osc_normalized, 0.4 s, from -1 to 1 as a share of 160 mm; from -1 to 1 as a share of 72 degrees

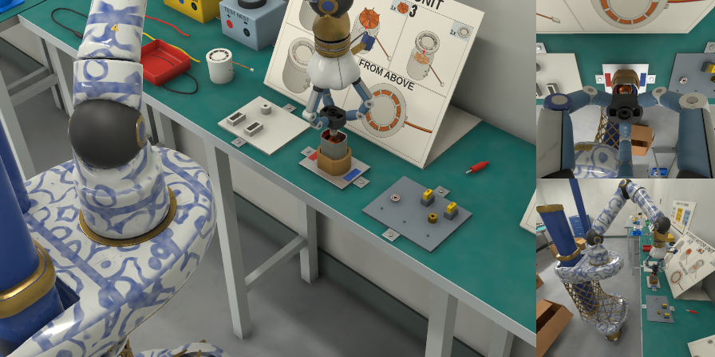R 451 -102 118, 1 0 -100, -50 -86 -1, 38, tips 0 -29 133, 23 12 132, -23 13 132. Base. Camera -404 -877 1031, 49 55 -67, 71 -70 -7

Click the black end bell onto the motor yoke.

[0.001, 0.002, -0.060, 0.000, 0.000, 0.000, 0.67, 0.000, 0.000, 0.000, 0.000, 0.000, 0.000, 0.000, 0.000, 0.000, 0.000, 0.000, 0.000]
